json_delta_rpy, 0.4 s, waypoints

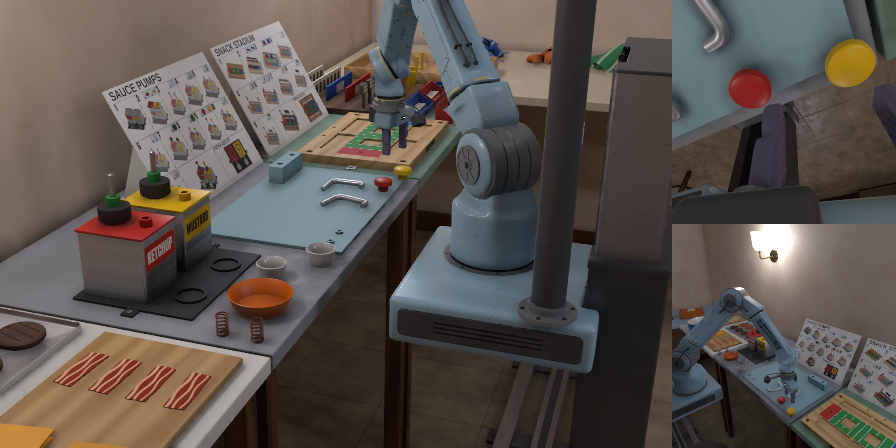R 374 -405 85, 0 1 -100, -28 -96 -1, 55. Base. Camera -178 1432 688, 32 -87 -38, -94 -34 -1

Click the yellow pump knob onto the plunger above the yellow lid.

{"arm": {"position": {"x": -14.2, "y": -29.5, "z": -16.6}, "rotation": {"roll": -0.4, "pitch": 0.0, "yaw": 0.9}}, "base": {"forward": 0.0, "left": -0.1, "turn_left": 0.0}}
